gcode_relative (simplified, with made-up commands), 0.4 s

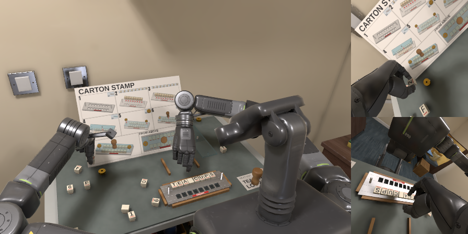R 450 -7 82, -2 2 -100, -93 35 3, 15, tips 15 26 124, 15 68 125, 7 43 74, -10 41 65, -22 39 59. L 593 302 88, 5 0 -100, -97 23 -5, 5, tips 15 -33 124, 16 -62 125, 7 -44 65, -9 -40 58, -21 -39 53. Base. Camera -206 332 723, 78 -34 -52, -38 -92 4

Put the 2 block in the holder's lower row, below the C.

T1 G91 G1 X46.4 Y-94.3 Z1.6 A-0.1 B0.4 C-29.6 S15.1
T2 G91 G1 X-59.6 Y-91.1 Z-0.4 A-0.3 B-0.1 C-21.1 S0.0
T2 M100 (middle) 0.1 -1.0 -1.4
T2 M100 (little) -0.4 -1.1 -0.8
